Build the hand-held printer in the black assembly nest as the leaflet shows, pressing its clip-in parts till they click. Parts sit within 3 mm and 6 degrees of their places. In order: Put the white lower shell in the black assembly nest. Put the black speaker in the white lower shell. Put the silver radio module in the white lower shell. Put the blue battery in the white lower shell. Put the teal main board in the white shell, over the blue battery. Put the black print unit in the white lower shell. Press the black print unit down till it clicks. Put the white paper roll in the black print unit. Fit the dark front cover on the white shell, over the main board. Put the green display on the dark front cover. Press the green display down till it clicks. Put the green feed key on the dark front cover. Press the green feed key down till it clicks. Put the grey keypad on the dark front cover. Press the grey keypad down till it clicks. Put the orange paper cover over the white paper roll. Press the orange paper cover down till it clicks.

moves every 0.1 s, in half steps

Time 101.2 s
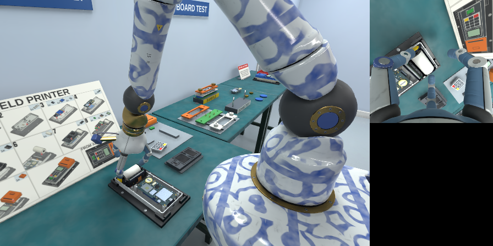C527 R458600381473594521516483597075t500455647i539523647m460523647e504467347

R500490500
R502480501t500497500i502501500m498501500
R511474507498506499500t500492500i507504500m493504500
R523472516492516500500t500487500i512507500m489506500
R549484534484532498500t500489500m490506500
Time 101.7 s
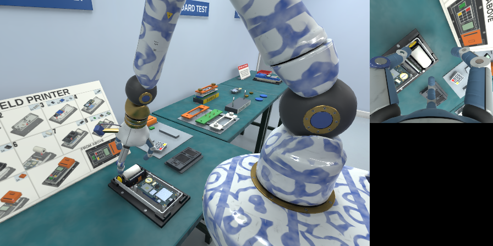C527 R462595383475595519524487596095t500444647i548528647m452528647e510463353

R573498551478550496500
R591508562475562493500
R600512566473570491500
R604512569474572489500m499500500e576512589
R604512569476574487500e579518583
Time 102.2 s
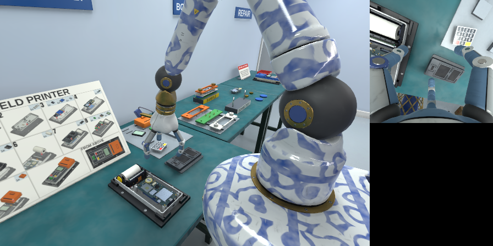C527 R484597397489599509570501571103t500440647i551530647m448530647e528463376

R593510562480566488500e569518566
R578508550487554488500e553516548
R549506532492536492500
R524504517497518495500
R509502506499506498500
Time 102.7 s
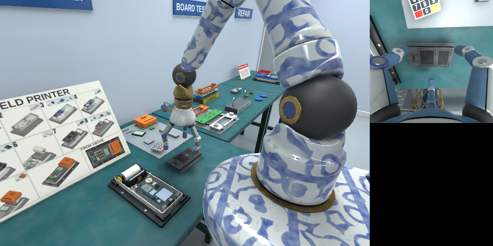C527 R501599408499600500594500535103t500440647i551530647m448530647e540467387

hold
hold
hold
hold
R500506500
R501514498
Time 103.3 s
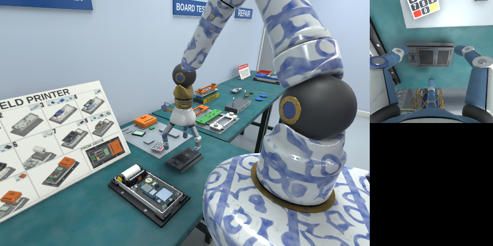C527 R501599408500600500594500535103t500440647i551530647m448530647e540467387

R499526496
R500536494500502500500
R501534496
R499526498
R500524500
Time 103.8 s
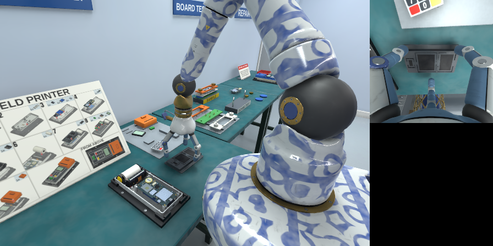C527 R502607407500600500594500534103t500440647i551530647m448530647e535472391

R500522500
R500516500
R500508500
hold
hold
